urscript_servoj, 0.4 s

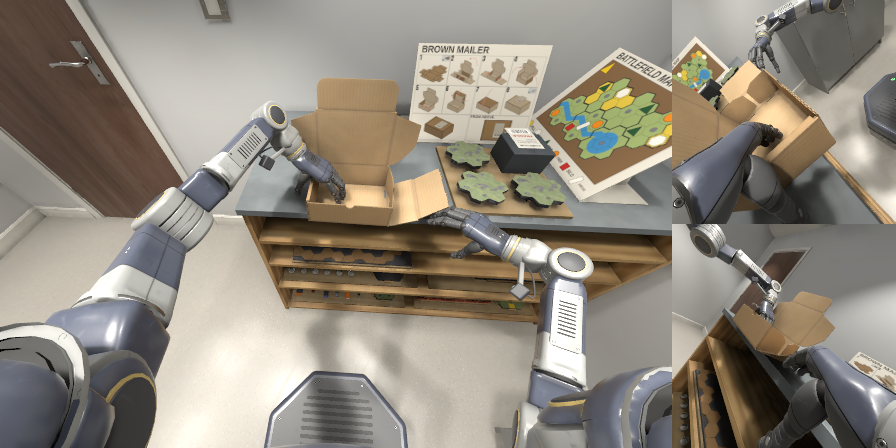R joints 77 25 -54 87 95 -76 -74, 490 -250 854, 41 51 -75, 47 59 66, 96, tips 15 -17 120, 21 98 126, 5 98 126, -13 99 122, -28 100 105. L joints 14 74 -60 38 92 -88 -81, 604 85 866, 1 2 -100, 16 99 2, 96, tips 15 15 122, 21 -109 123, 1 -114 123, -13 -110 120, -28 -108 100. Torso joints 511. Base. Head 3 51. Camera 108 4 1366, 62 4 -78, 6 -100 0
servoj([1.3476, 0.4449, -0.9350, 1.5179, 1.6611, -1.3344, -1.2964]) # right
rq_move(0) # right
set_thumb([0.015, -0.017, 0.120]) # right
set_index([0.021, 0.098, 0.126]) # right
set_middle([0.005, 0.098, 0.126]) # right
set_ring([-0.013, 0.099, 0.122]) # right
set_little([-0.028, 0.100, 0.105]) # right
servoj([0.2502, 1.2968, -1.0432, 0.6554, 1.6065, -1.5425, -1.4164]) # left
rq_move(0) # left
set_thumb([0.015, 0.015, 0.122]) # left
set_index([0.021, -0.109, 0.123]) # left
set_middle([0.001, -0.114, 0.123]) # left
set_ring([-0.013, -0.110, 0.120]) # left
set_little([-0.028, -0.108, 0.100]) # left
set_torso([0.511])
set_base([0.000, 0.000, 0.0000])
set_head([0.0602, 0.8982])

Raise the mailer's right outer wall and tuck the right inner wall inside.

servoj([1.2255, 0.6028, -0.9208, 1.6096, 1.5926, -1.2473, -1.0294]) # right
rq_move(28) # right
set_thumb([0.015, -0.007, 0.124]) # right
set_index([0.021, 0.094, 0.126]) # right
set_middle([0.004, 0.095, 0.125]) # right
set_ring([-0.013, 0.098, 0.122]) # right
set_little([-0.028, 0.097, 0.106]) # right
servoj([0.2399, 1.2971, -1.0600, 0.6469, 1.5890, -1.5443, -1.4142]) # left
set_thumb([0.015, 0.015, 0.121]) # left
set_middle([0.006, -0.106, 0.125]) # left
set_ring([-0.013, -0.109, 0.120]) # left
set_base([0.000, 0.000, 0.0004])
